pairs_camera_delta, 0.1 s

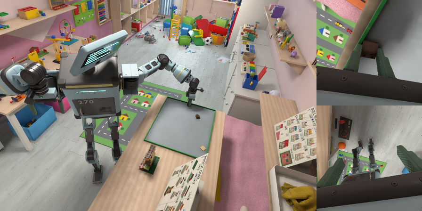R -516 28 914, -8 76 65, -98 7 -19, 110. L 269 -21 1669, -8 75 65, -3 65 -76, 31. Base. Camera 1081, 8 -76 -65

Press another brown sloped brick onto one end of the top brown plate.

L: position x=+0 y=+0 z=+0 grip=-31 | base forward=+0 left=+0 turn_left=+0.0
